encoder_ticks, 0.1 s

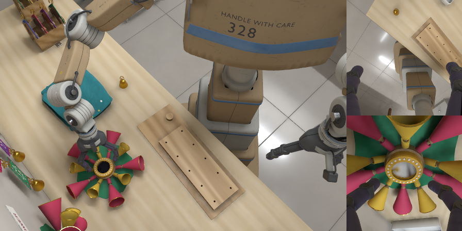R joints 0 50 -7 81 -57 -23 -51, 354 -456 71, 34 18 -92, -50 87 -2, 75, tips 0 -46 146, 0 46 147. L joints 124 2 -110 83 -76 36 -101, 400 91 426, 0 0 -100, 0 -100 0, 126, tips 0 75 146, 0 -74 147. Torso joints 633. Base. Camera 658 -201 1130, -43 -2 -90, -9 100 2
2053,2615,1972,2970,1397,1786,1466,75,0,-46,146,0,46,147,3459,2073,797,2990,1180,2454,898,126,0,75,146,0,-74,147,633,0,0,2048

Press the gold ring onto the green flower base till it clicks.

1978,2636,2007,3119,1403,1730,1537,76,0,-46,146,0,46,146,3458,2074,797,2991,1180,2454,899,126,0,75,146,0,-74,147,633,0,0,2048
